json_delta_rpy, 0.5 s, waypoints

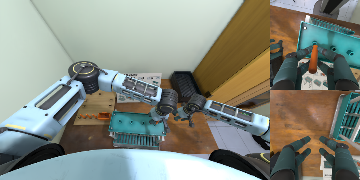R 334 -300 209, 0 0 -100, -9 100 0, 22, tips 19 -19 131, 19 19 131, -19 19 131, -19 -19 131. L 282 -114 322, 0 0 -100, -21 98 0, 7, tips 19 12 130, 19 -11 131, -19 -6 130, -19 3 131. Base. Camera 125 0 836, 57 2 -82, 3 -100 0

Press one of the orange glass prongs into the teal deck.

{"right": {"position": {"x": 0.1, "y": 0.0, "z": 0.0}, "grip": 0.20, "thumb": {"thumb_x": 0.0, "thumb_y": 0.0, "thumb_z": -0.8}, "index": {"index_x": 0.0, "index_y": 0.6, "index_z": 0.0}, "middle": {"middle_x": 0.0, "middle_y": 0.2, "middle_z": 0.0}, "ring": {"ring_x": 0.0, "ring_y": -0.7, "ring_z": 0.0}}, "left": {"position": {"x": 0.1, "y": -1.2, "z": -12.0}, "rotation": {"roll": -3.4, "pitch": -0.4, "yaw": -0.2}, "grip": 0.00, "thumb": {"thumb_x": 0.0, "thumb_y": -31.1, "thumb_z": -20.1}, "index": {"index_x": 0.0, "index_y": 47.0, "index_z": -45.0}, "middle": {"middle_x": 0.0, "middle_y": 41.8, "middle_z": -40.9}, "ring": {"ring_x": 0.0, "ring_y": -42.7, "ring_z": -43.9}}, "base": {"forward": -0.1, "left": 0.1, "turn_left": 0.0}}
